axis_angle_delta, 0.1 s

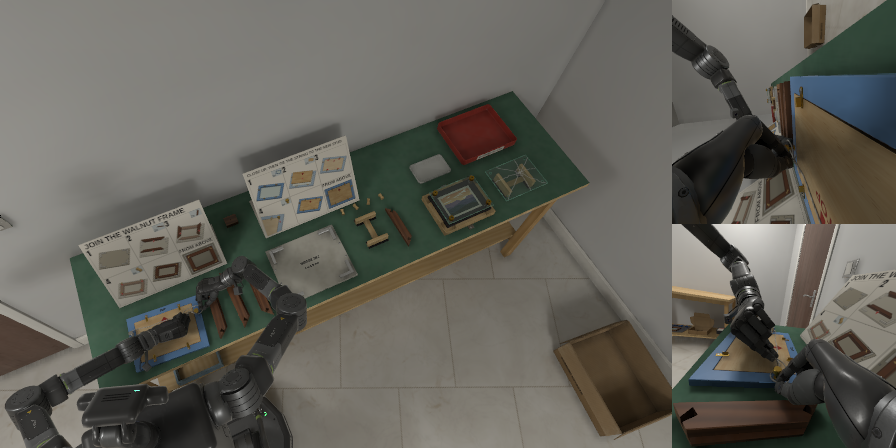R 429 -162 28, -33 53 -78, 40 83 39, 0, tips 14 42 125, 17 51 126, 6 45 63, -10 43 56, -22 42 51. L 416 -95 38, 67 -46 -57, 48 87 -14, 0, tips 14 -42 125, 17 -51 126, 6 -45 63, -10 -43 56, -22 -42 51. Base. Camera -244 -359 1709, 41 -21 -89, -43 -90 1

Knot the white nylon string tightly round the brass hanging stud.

right position: 0.0 0.0 0.0; thumb: 0.2 1.2 -0.4; index: 0.1 -1.3 -0.5; middle: 0.0 0.0 0.1; ring: 0.0 0.0 0.0; little: 0.0 0.0 0.0
left position: 0.0 0.0 -0.4; rotation: 0.12 0.12 -0.98 6.9; thumb: 0.2 -1.5 -0.5; index: 0.3 1.5 -0.6; middle: 0.0 0.0 0.1; ring: 0.0 0.0 0.0; little: 0.0 0.0 0.0
